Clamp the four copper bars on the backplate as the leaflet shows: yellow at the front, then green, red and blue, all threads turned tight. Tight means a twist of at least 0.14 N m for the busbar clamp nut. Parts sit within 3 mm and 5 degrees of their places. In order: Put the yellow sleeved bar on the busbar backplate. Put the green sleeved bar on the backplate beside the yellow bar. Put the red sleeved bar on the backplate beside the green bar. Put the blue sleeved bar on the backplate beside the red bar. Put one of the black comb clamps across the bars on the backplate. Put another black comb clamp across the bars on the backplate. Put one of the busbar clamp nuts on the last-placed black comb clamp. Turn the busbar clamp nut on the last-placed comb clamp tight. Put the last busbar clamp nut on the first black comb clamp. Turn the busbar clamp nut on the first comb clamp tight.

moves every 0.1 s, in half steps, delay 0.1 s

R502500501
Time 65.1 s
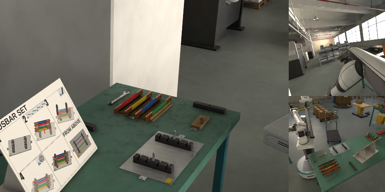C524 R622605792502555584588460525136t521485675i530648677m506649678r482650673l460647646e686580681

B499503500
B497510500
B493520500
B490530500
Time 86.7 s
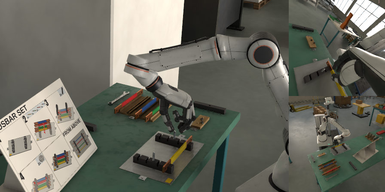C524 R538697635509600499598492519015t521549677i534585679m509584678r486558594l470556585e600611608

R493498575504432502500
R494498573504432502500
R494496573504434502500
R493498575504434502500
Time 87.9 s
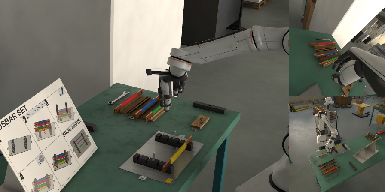C524 R532698684502600505484495599015t521549677i534585679m509584678r486558594l470556585e628601607

R497496563502444505500
R499496551502456505500
R499496542503464504500
R498496539503468504500
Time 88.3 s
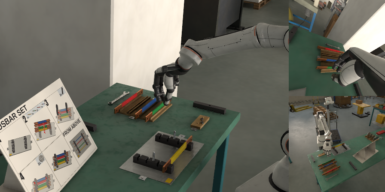C524 R530698696499600504448496585015t521549677i534585679m509584678r486558594l470556585e631601610

R499496538503470504500
R501500530501476503500
R502500523501482503500
R501500521501484503500
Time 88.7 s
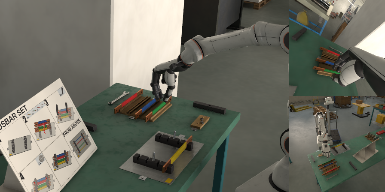C524 R529698703497600504431495572015t521549677i534585679m509584678r486558594l470556585e630601613

R500502518499484502500
R500502518499486502500
R500498518501486503500
R502500519501484503500
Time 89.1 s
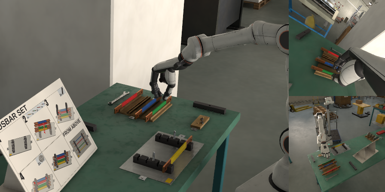C524 R528699707496600503423495563015t521549677i534585679m509584678r486558594l470556585e628602617

R500504522499482502500
R499522533499478502500
R497536537499478502500
R500538527500486500500
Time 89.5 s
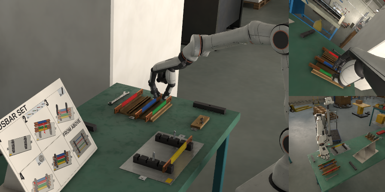C524 R527702713495600502414494550015t521549677i534585679m509584678r486558594l470556585e625604623

R502530510
R502514501
hold
hold
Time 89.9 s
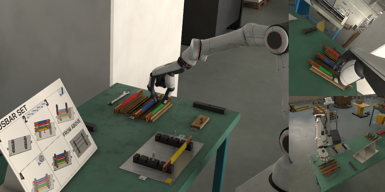C524 R527707716495600502412494547015t521549677i534585679m509584678r486558594l470556585e622606628

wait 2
R501510498
R502520496
R502524496
R501522498501502503500
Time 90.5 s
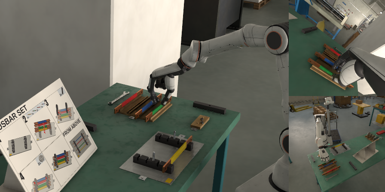C524 R527710715495600502412494547015t521549677i534585679m509584678r486558594l470556585e621607629

R501520498
R503516499500500500500
R503508499
hold
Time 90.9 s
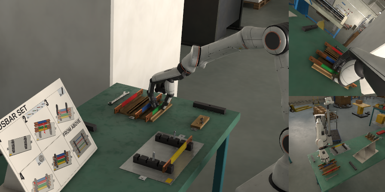C524 R527715715494600502412494547015t521549677i534585679m509584678r486558594l470556585e620607630

hold
Rt500503500i500495500m500496500
Rt500506500i500493500m500494500
Ri500493500m500494500
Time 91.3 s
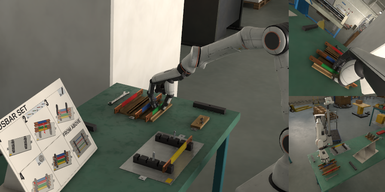C524 R527715715494600502412494547008t521551677i534581679m509581679r486558594l470556585e620607630

Rt500505499i499493499m500494499
Rt500505500i499497499m500499499
Rt500503499i499496499m500496498
Rt501510497i499494498m499493497r500500497l500500498
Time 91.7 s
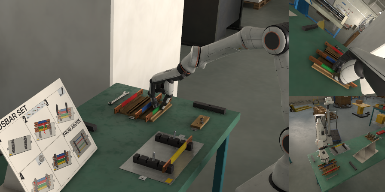C524 R527715715494600502412494547003t521555677i534578679m509580679r486558594l470556585e620607630

Rt502516494i498490496m499490495r500500496l501500496
Rt502518493i497489495m499489494r500500496
R503498499i497489496r500500496l501501496
R503486499m499489495r500500496l501501496
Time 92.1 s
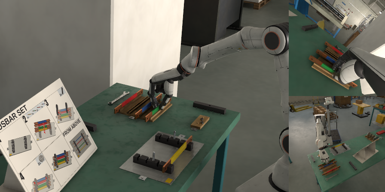C524 R527715715494600502412493547000t521557676i534577678m509579678r486557589l470556580e620607630

R503470499r500501496
R504452500r500501496l500501497
R503442499m500492496r500501496l500501497
R503440499
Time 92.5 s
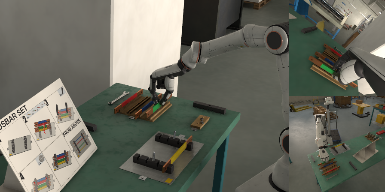C524 R527708715494600502412493547000t521556676i534576678m508577678r486558585l470557576e622606628

R500440500r500501496l500501497
R500452500
R501468498
R503482499r499502499l500501499
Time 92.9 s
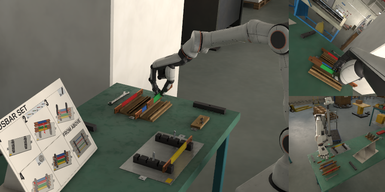C524 R527698715494600502412494547000t521556676i534576678m509577678r486559581l469559573e624605625

hold
hold
hold
R502496483
R504496462
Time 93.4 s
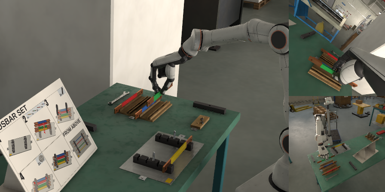C524 R527697715494600502412494547000t521556676i534576678m509577678r486560580l469560572e625604624

R504496439
R507496425501500503500
R506498409
R506496400
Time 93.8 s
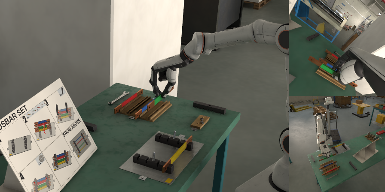C524 R528696701493600503412492548000t521556676i534576678m509577678r486560580l469560572e631601614

R507496398500500500500
R507496398499500502500
R509498395
R508498396499500502500
